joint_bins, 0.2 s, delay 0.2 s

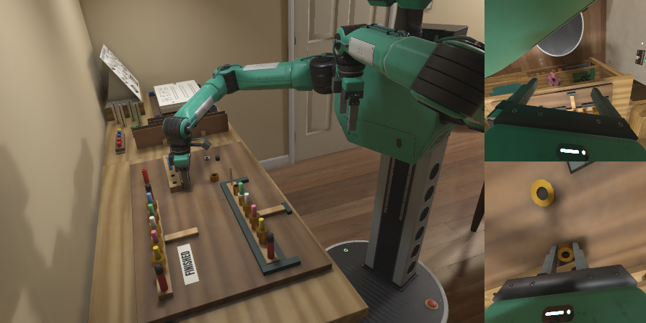R joints 75 67 -84 96 -97 82 -117, 573 -452 38, 1 0 -100, 55 83 1, 30. L joints 113 8 -76 129 119 -88 82, 247 -37 294, -1 0 -100, 67 74 -1, 110. Torso joints 622. Base. Camera 1006 483 678, -51 -70 -50, -78 62 -8

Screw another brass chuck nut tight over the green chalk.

133 127 131 137 130 136 123 48 128 128 128 128 128 128 128 255 128 128 128 128
